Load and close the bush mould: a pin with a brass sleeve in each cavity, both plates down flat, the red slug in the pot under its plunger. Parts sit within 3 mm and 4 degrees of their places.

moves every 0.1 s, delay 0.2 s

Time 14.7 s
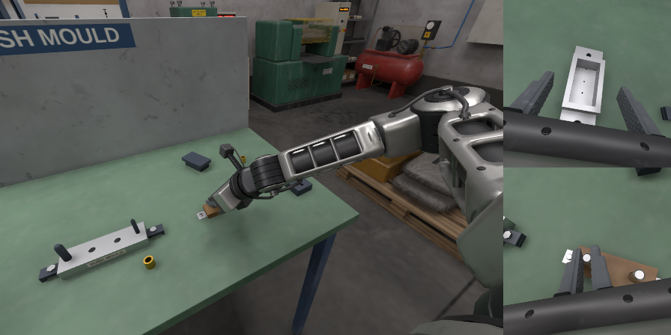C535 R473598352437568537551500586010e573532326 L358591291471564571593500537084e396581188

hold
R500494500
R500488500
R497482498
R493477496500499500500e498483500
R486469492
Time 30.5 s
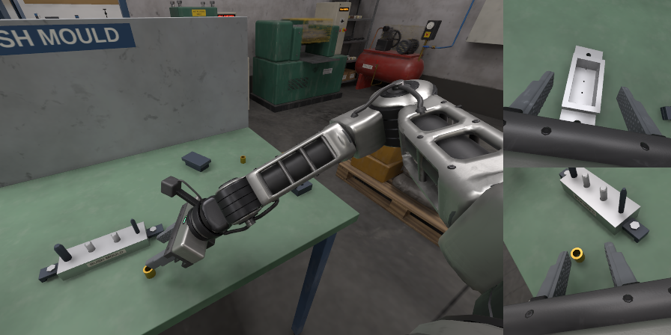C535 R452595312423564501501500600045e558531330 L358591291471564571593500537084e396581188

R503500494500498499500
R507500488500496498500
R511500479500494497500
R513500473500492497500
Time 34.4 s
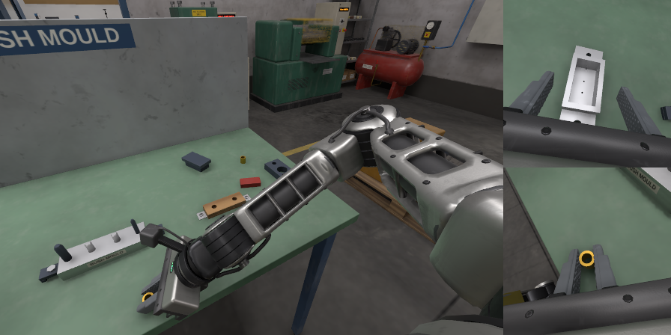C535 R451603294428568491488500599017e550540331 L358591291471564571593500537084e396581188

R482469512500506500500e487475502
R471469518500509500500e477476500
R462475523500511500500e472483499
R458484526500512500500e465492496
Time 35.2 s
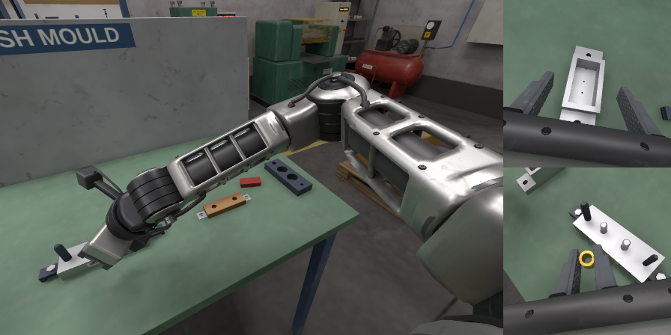C535 R423587311428569511515500599017e528529329 L358591291471564571593500537084e396581188

R479507514500507500500
R490506508
R497506502
R500505500
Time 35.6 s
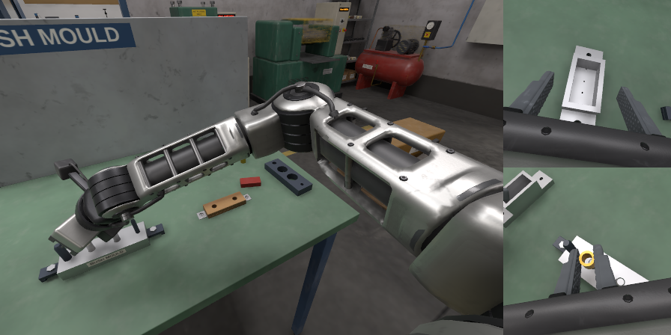C535 R413589318430568519526500596017e518531326 L358591291471564571593500537084e396581188

R501504500
hold
R500501500
hold
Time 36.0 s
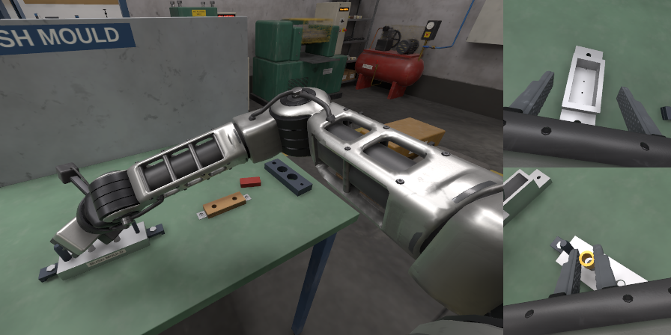C535 R413590318430568519526500597017e518532326 L358591291471564571593500537084e396581188

hold
R500502500
R500504500499501499500
R500506500
R500508500500500500500
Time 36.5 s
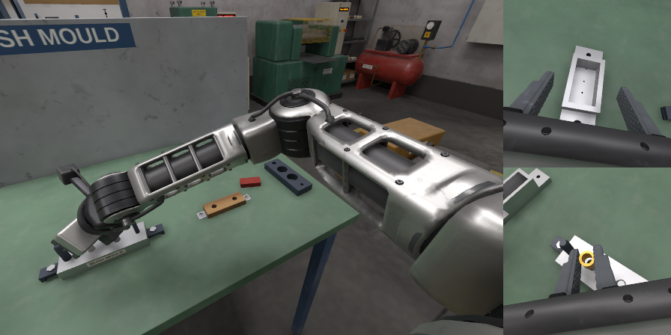C535 R413591318430569519527500596017e518533326 L358591291471564571593500537084e396581188

R501510500
R501512500
R500511500
R500508500
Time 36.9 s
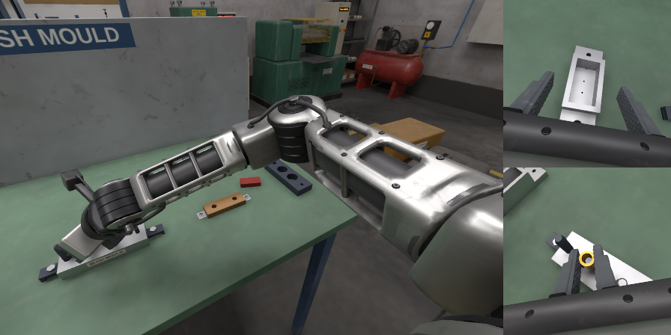C535 R413595318430569519527500596017e518536326 L358591291471564571593500537084e396581188

R500504500
hold
hold
R500501500500500500512
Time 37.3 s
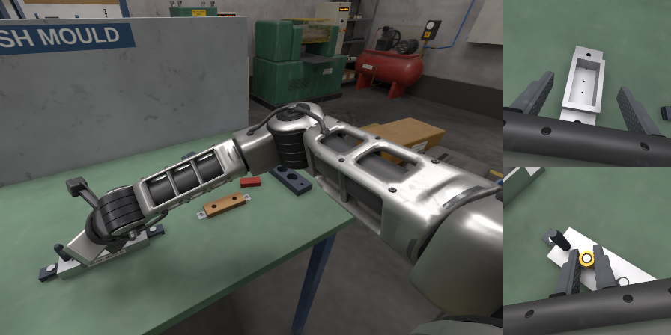C535 R413598318430569519527500596017e517537325 L358591291471564571593500537084e396581188

hold
hold
hold
hold
hold
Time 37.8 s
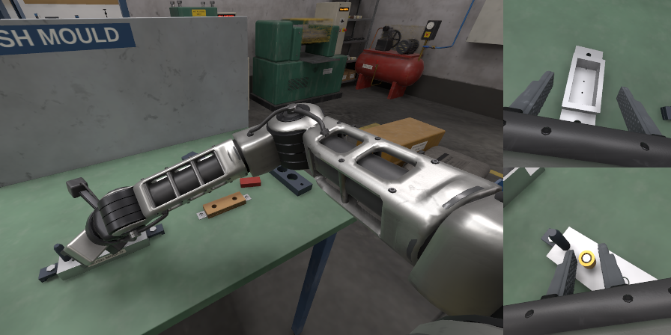C535 R413598318430569519527500596029e518538325 L358591291471564571593500537084e396581188

R503494499
R508488498
R515479496e513482506
R521473496
R526473505500501500500
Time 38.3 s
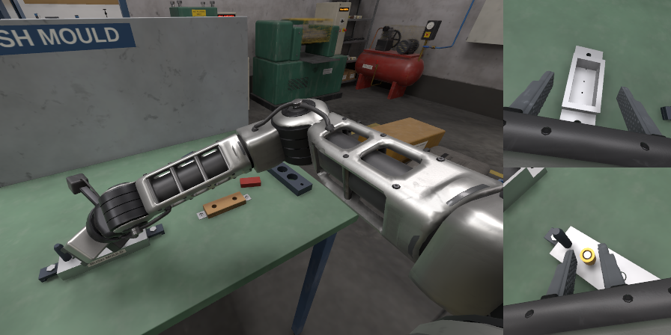C535 R417592317430569519527500596029e521533327 L358590291471564571593500537084e396581188

R528477517500503500500
R531487529500504500500e535490507
R532496537500505501516e536492505
R534500542500505501500e537495503
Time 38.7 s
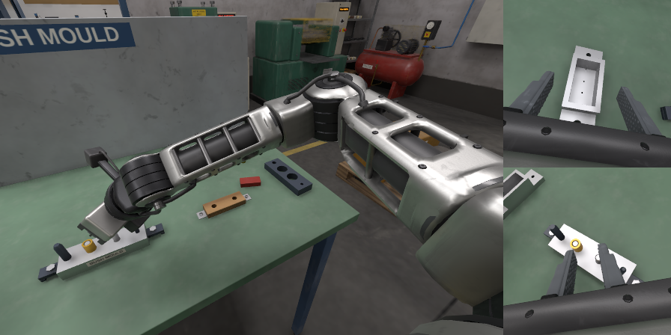C535 R429583324431568522530500595029e534527330 L358590291471564571593500537084e396581188

R534500542500505500500
R534500542500505500500
R534500542500505501500
R534500542500505501500e530495496
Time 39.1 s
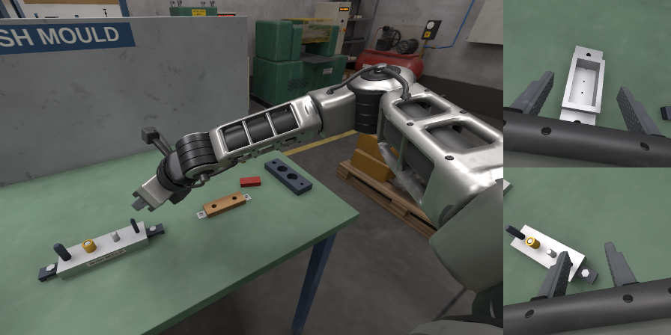C535 R444583342432568528538500593045e551525331 L358590291471564571593500537084e396581188

R534500542501505500500
R533499541501506500500
R534500541500506501500
R534500542500505501500e518497495
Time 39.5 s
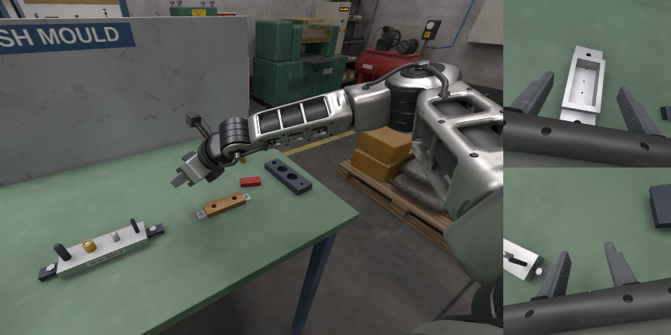C535 R459582361434567534545500589045e563524329 L358590291471564571593500537084e396581188

R534500542501505501500e515495495
R534500542501505500500e513501496
R534501541500505500500e512504496
R532501539500505501500
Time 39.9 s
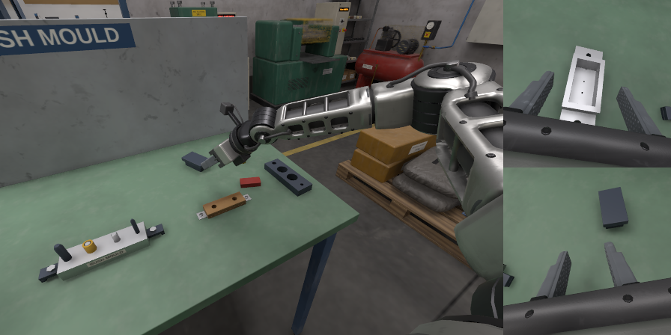C535 R475583380436566539552500585045e571524327 L358591291471564571593500537084e396581188

R530503536501505500500
R526507532501504500500
R524511529500504500500
R521518526500503500500
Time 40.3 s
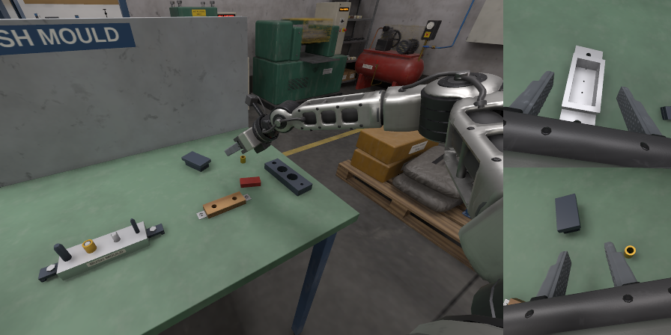C535 R488584396438565544558500581045e574528326 L358590291471564571593500537084e396581188

R517522522501502500500
R512520514501502500500
R506513507
R502506503
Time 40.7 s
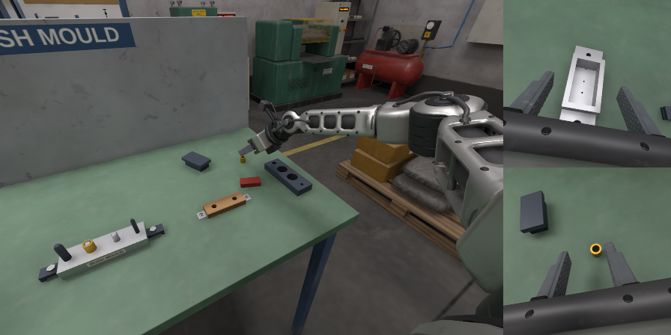C535 R496593405440565547561500579045e573535326 L358590291471564571593500537084e396581188

hold
R500500500
R500500500
hold
R500501500
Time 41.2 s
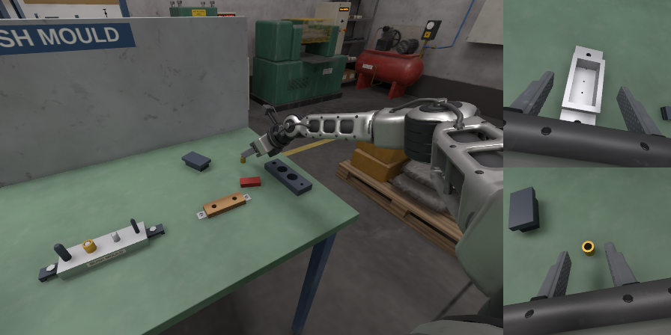C535 R496594406440565547562500579045e572537327 L358590291471564571593500537084e396581188

R498503501
R495506503
R492511506500500501500
R491515507
R491515507
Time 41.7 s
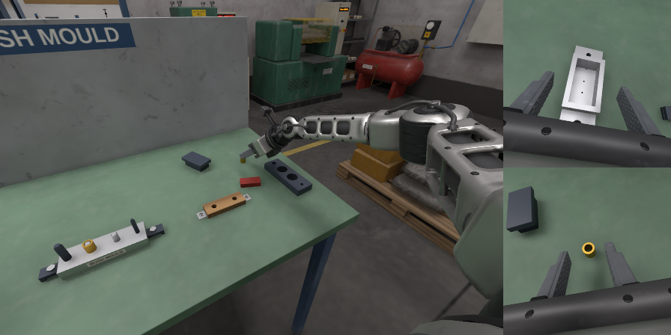C535 R494597407440564547562500579045e569539327 L358591291471564571593500537084e396581188

R492512506
R494510505
R496507504
R498504502
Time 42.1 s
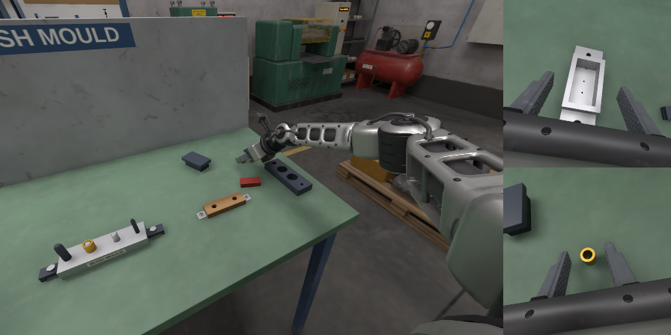C535 R491603410439564547562500579045e563544328 L358591291471564571593500537084e396581188

hold
hold
R500500500500500500460
R500500500500500500460
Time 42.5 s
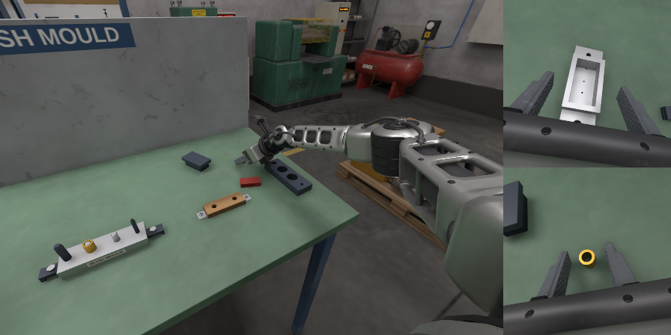C535 R490604411439564547562500579045e562545328 L358590291471564571593500537084e396581188

R500500500500500500463
hold
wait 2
R500494500
R499487499
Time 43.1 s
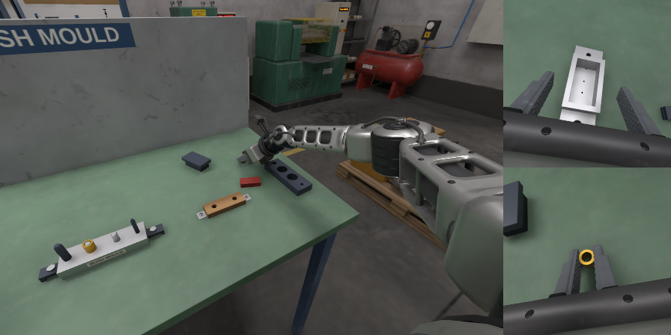C535 R490604411439564547562500579017e562545328 L358591291471564571593500537084e396581188

R496479495500498500500
R491473489500496500500
R486466482500493500500
R482462477500491500500
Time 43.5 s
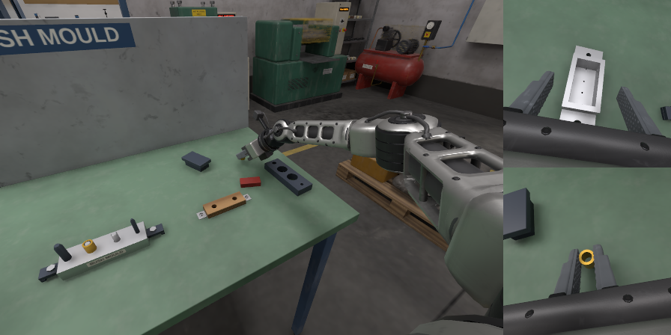C535 R489597409438564546560500580017e565540329 L358591291471564571593500537084e396581188

R477465471500489500500
R472473466500486500500e503485500
R469482461500484500500
R467490458499484500500
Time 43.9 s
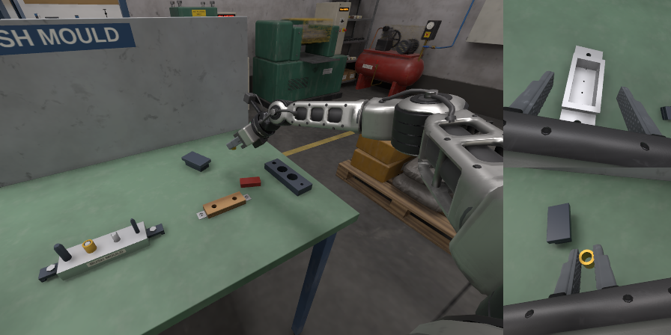C535 R480582398432564537548500588017e568532328 L358591291471564571593500537084e396581188

R467495457499484500500
R467498457500483500500
R467500457500483500500
R466500457500483501500
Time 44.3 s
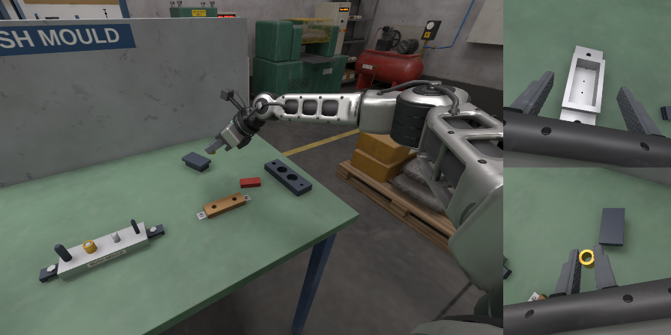C535 R464578377425564516521500598017e565532329 L358591291471564571593500537084e396581188

R467501457500483500500
R468500456500484500500
R468499456499484500500e477501503
R469500457499483500500e475503502
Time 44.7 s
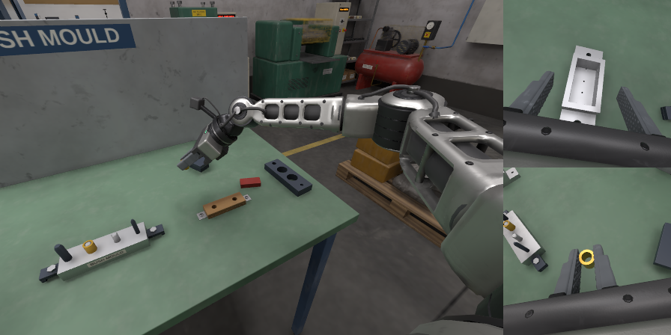C535 R451578360423564499498500600017e557534331 L358591291471564571593500537084e396581188

R469501458500483500500e473505501
R469502458500484501500e472505500
R472502461500486501500
R476505467500487500500
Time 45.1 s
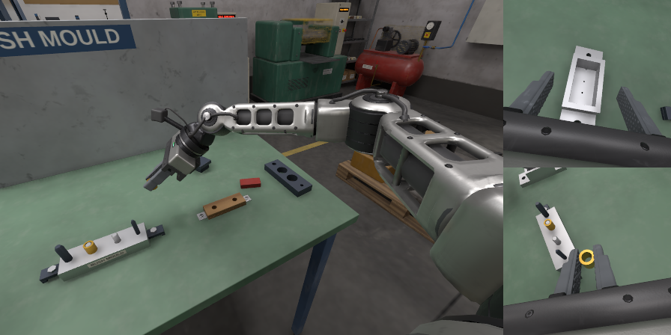C535 R437579340426564479473501596017e544536331 L358591291471564571593500537084e396582188

R479512472500489500500
R483519476500491500500
R488520484500494500500
R493519491500497500500
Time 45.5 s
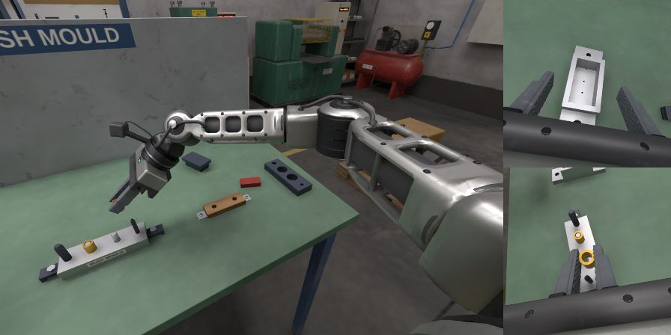C535 R426583325432564464454500589017e533540330 L358591291471564571593500537084e396581188

R498514496
R500507499500499500500
R500504500
R500503500
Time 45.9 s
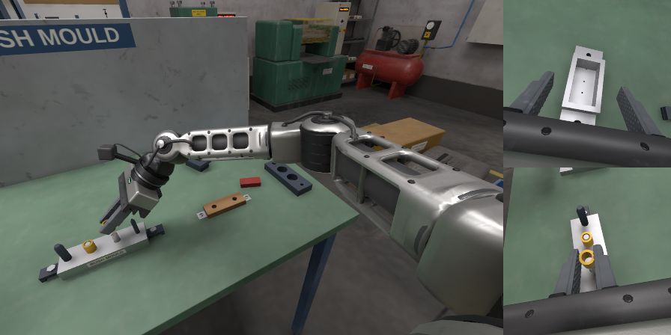C535 R424589322433564462451500587017e530543329 L358591291471564571593500537084e396581188

hold
hold
hold
R500502501
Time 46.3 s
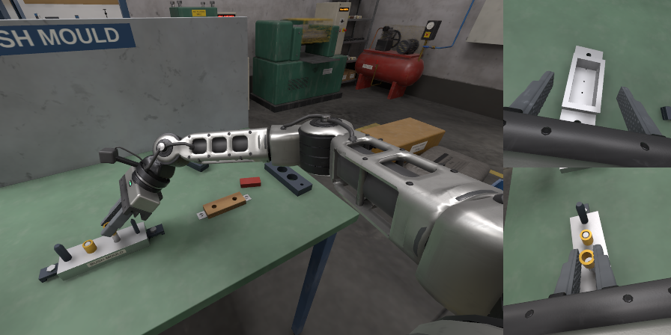C535 R424590322433564462451500587017e530544329 L358591291471564571593500537084e396581188

R500505501501501500500
R500507500
R500507500
R500510500
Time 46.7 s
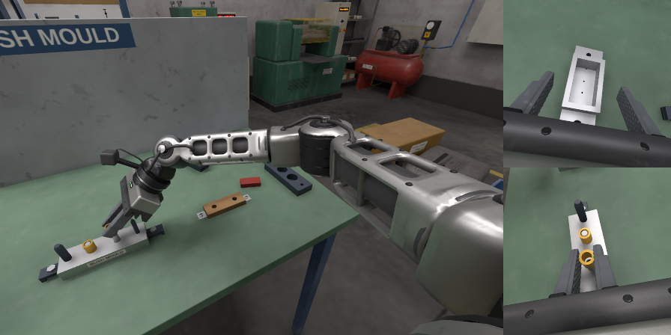C535 R424592322433564463451500587017e530545328 L358591291471564571593500537084e396581188

R500512500
R500511500
R500508500
hold
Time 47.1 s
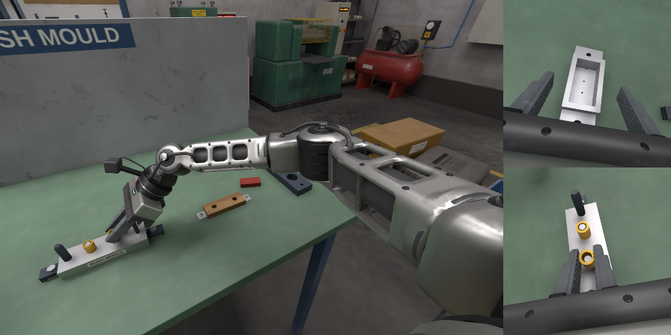C535 R424597322433564463451500587017e530547328 L358591291471564571593500537084e396581188

R500501500
hold
hold
R500501500500500499512
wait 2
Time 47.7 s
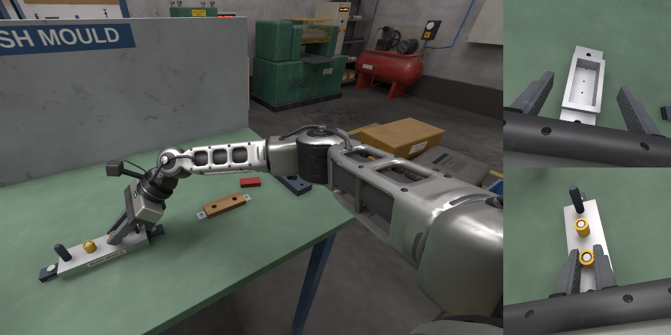C535 R424598322433564463452500587017e529548328 L358591291471564571593500537084e396581188

hold
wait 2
R503495502
R508489504
R515481508500501500500
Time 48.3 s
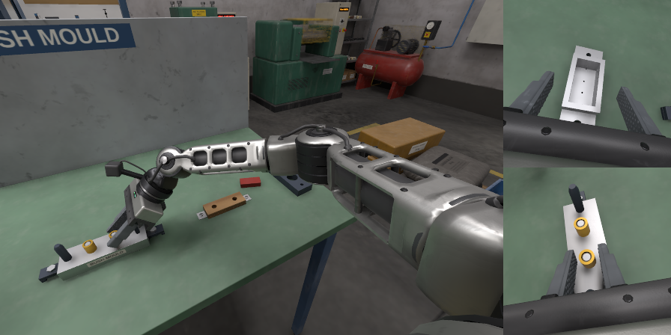C535 R424598322433565463451500587029e530547328 L358591291471564571593500537084e396581188

R521477513500503500500
R530484518500509500500
R537494521500515500500
R540499523500518500500e548484501
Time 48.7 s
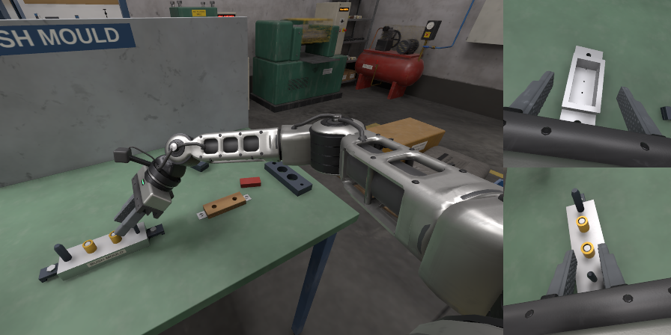C535 R432589327432565466455500589029e541542330 L358591291471564571593500537084e396581188

R540500523500518500540
R540500523500518500540
R541501523500518500534
R541501523499518500500
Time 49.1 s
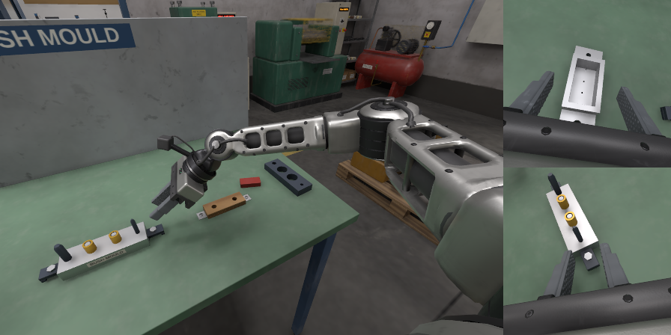C535 R449589337425565486481500598065e561535330 L358591291471564571593500537084e396581188

R541500524499518500500
R542500524500518500500
R542500523500518500500e531490485
R542500523500518500500e529493484
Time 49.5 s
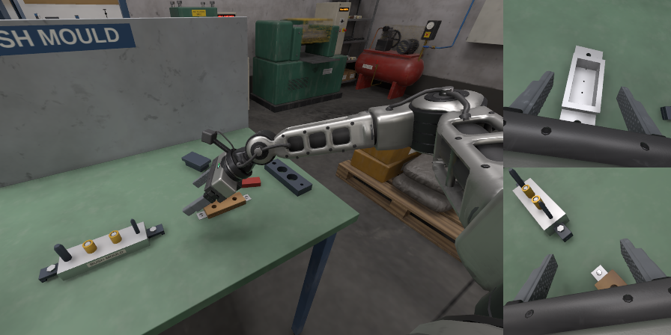C535 R468589348424564507509500600084e578531324 L358591291472564571593500537084e396581188

R542500523500518499500
R542501523500518499500
R543501523500518500500
R543501523500518500500
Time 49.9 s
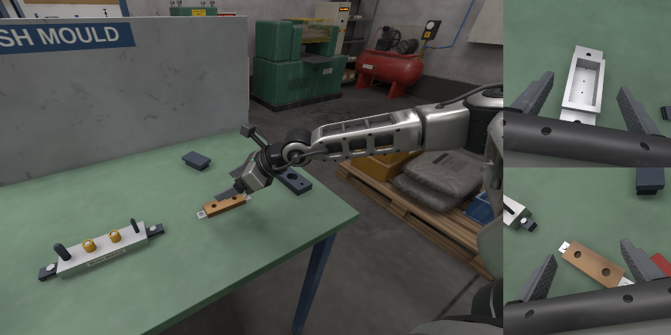C535 R487588358429564528536500593084e591529317 L358590291472564571593500537084e396581188

R543500524500518500500
R543500523500518500500
R542500522500518500500
R539501520500516500500
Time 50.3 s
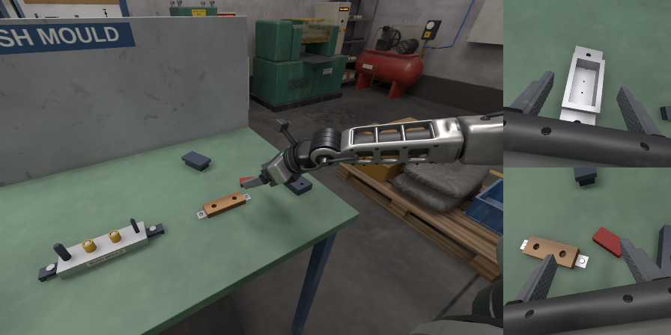C535 R506588368439564546560500580084e601532308 L358590291471564571593500537084e396581188

R535503518500514500500
R532507516500513500500
R529510514500512500500
R521510511500509499500
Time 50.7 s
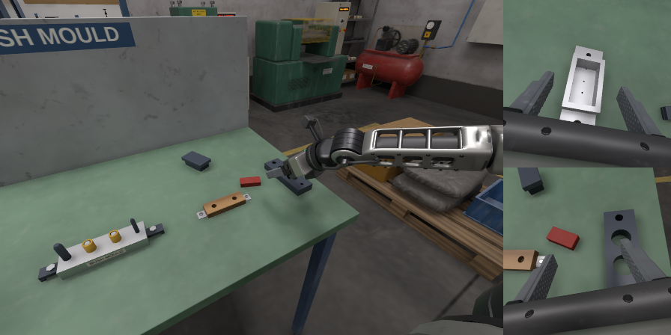C535 R523589377451564559577500563084e605533303 L358590291471564571593500537084e396581188

R512510506500505499500
R505506502
hold
hold
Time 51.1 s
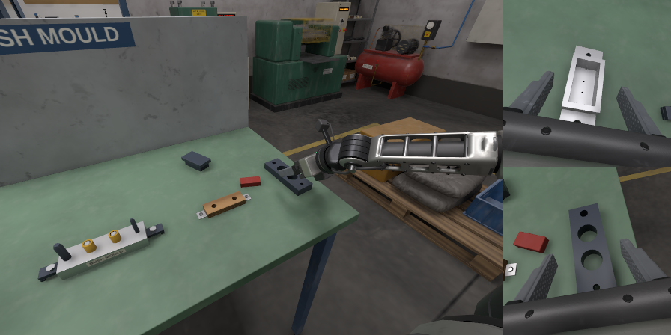C535 R531594381459565564584500554084e606534302 L358590291471564571593500537084e396581188

hold
R498503502
R496507505e495498508
R494512508500500501500e492498511
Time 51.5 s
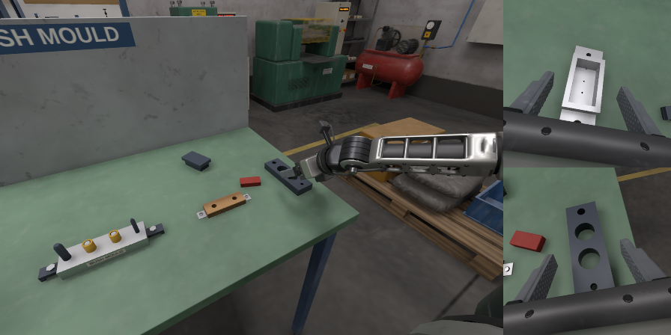C535 R531594381459565564584500554084e605534302 L358590291471564571593500537084e396581188

R493514509e489500513
R493514509
R494512508
R496510506
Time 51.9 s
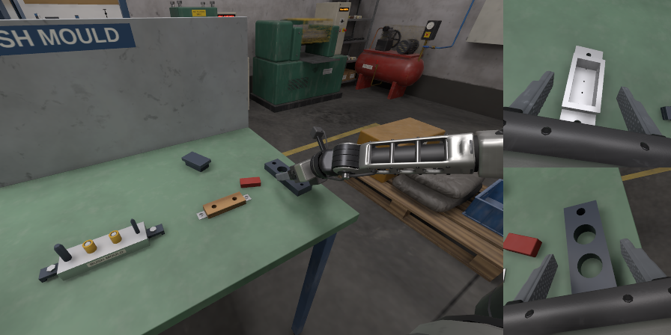C535 R528600385458564564584501554084e601534308 L358591291471564571593500537084e396581188

R497507505
R498504503
hold
hold
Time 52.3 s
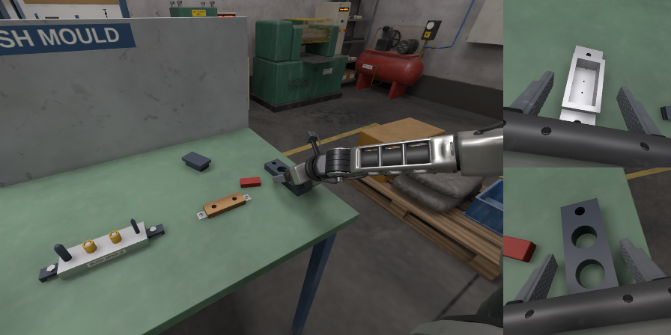C535 R526604387458564564584501554084e598535310 L358591291471564571593500537084e396581188

R500500499500500500460
R500500500500500500460
R500500500500500500460
R500500500500500500490
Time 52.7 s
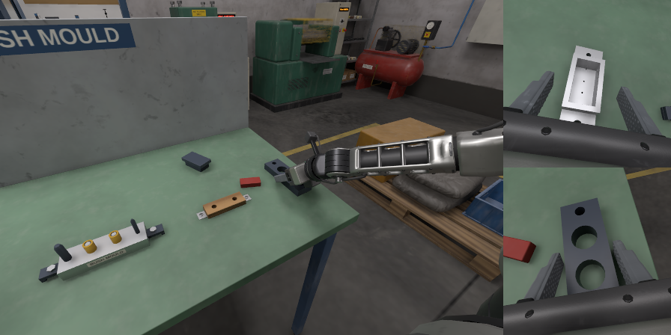C535 R526604387458564564584500554055e598535310 L358591291471564571593500537084e396581188

R500500500500500500490
R500500500500500500490
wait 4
R498494499500499500500
R495486497500498500500
R487471493500495500500
R478457490502492501500
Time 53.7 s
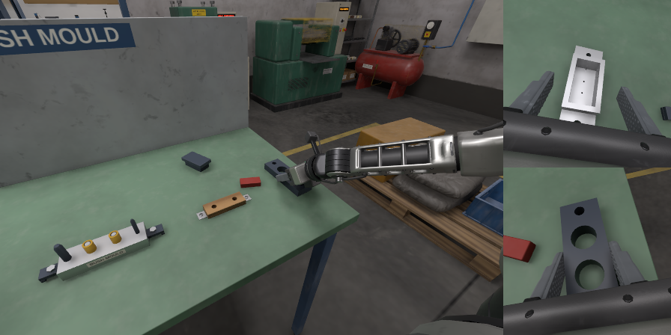C535 R526603386458566563583500555056e598534310 L358591291471564571593500537084e396581188

R471452484502489502500
R465455480501486502500
R459466476502484501500e494490505
R453477473502482501500e489490510
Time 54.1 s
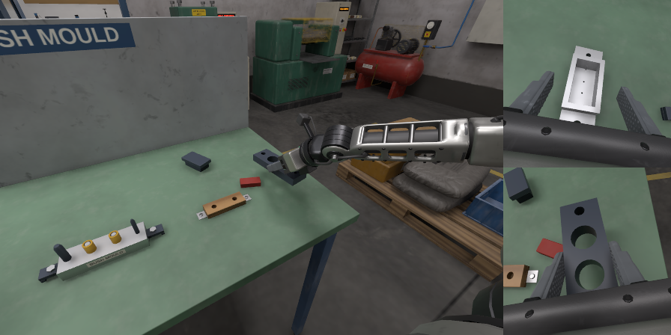C535 R514586379448566555573501568056e599531309 L358591291471564571593500537084e396581188

R451486471501481501500e484492514
R452491471501482501500e480493516
R453494471501482501500e477493517
R454496471501481501500e475495517
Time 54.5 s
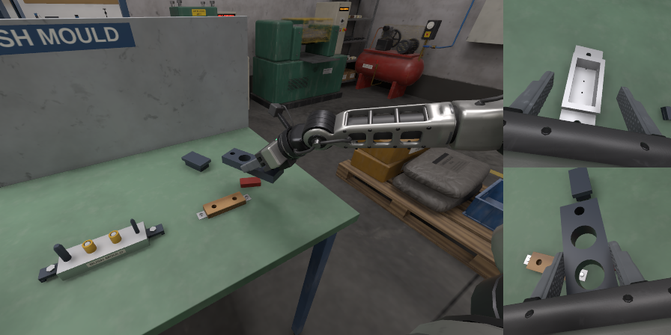C535 R493581367435565539552500586056e592527315 L358591291471564571593500537084e396581188

R454496471501481501500e472496517
R454495471500482501500e468497517
R455495471500482501500e466500516
R456496471500482501500e467504514
